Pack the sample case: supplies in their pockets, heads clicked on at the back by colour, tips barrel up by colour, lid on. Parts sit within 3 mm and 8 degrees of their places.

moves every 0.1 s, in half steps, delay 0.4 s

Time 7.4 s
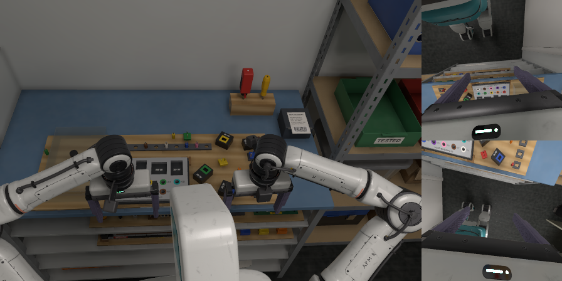C551 R547718367500600500599500514128e618664345 L467715359500600500401500486128e403668325

hold
B501500497
B502500490
B505500479
B507500469
B510500459
R503500500 L501500501 B512499451
B514499443
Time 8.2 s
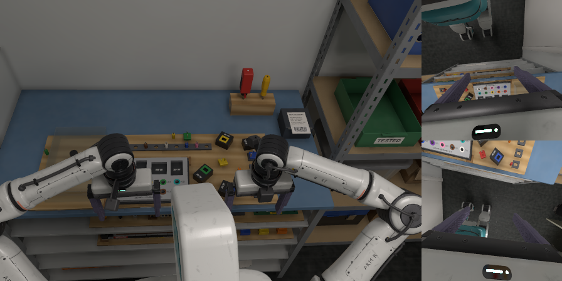C551 R550718367500600500599500511128e620664342 L469715362500600500401500489128e405668330

B515499437
B516499431
B517499427
L503500500 B518499424
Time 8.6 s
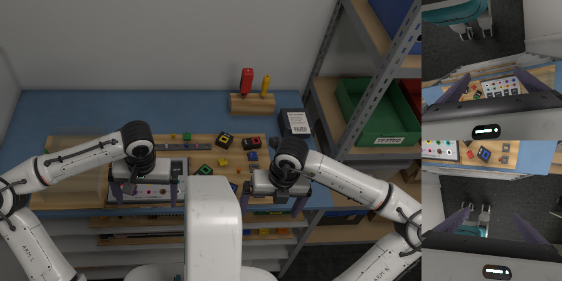C551 R561718366500600500600500498128e625664335 L480715371500600500400500502128e410668344

B518499422
B518498422
B518498424
B517499427
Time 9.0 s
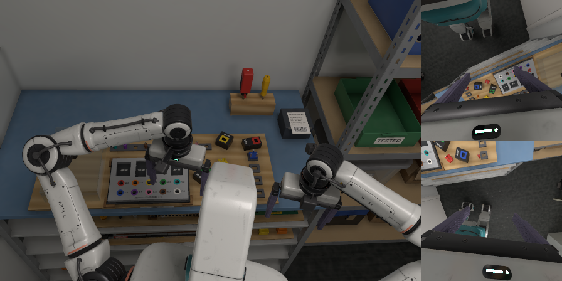C551 R578718362500600500597500476128e634664317 L500715384500600500403500523128e426668372

B516499430
B515499435
B514499442
B512500450
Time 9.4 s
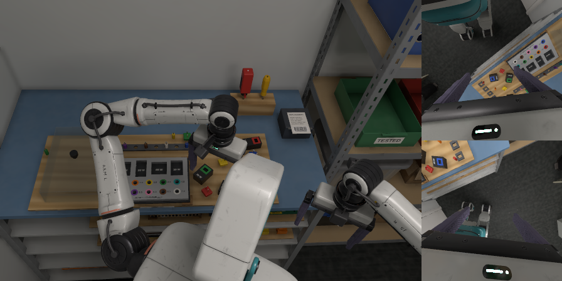C551 R596718353500600500589500454128e640664296 L526715393500600500411500546128e451668399

L497500500 B509500459
B507500468
R497500500 B505500477
B503500488
